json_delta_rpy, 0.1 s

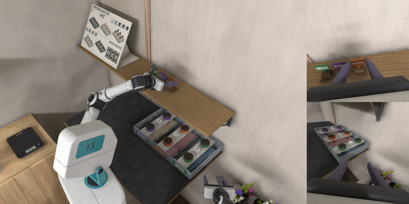R 566 -253 1017, 52 63 -57, 77 -64 0, 76. L 659 228 1293, 89 13 -43, 14 -99 0, 58. Base. Camera -77 -660 2153, 43 61 -66, 82 -57 -1

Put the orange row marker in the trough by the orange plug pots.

{"left": {"rotation": {"roll": -0.1, "pitch": -0.2, "yaw": 0.0}, "grip": 0.42}}
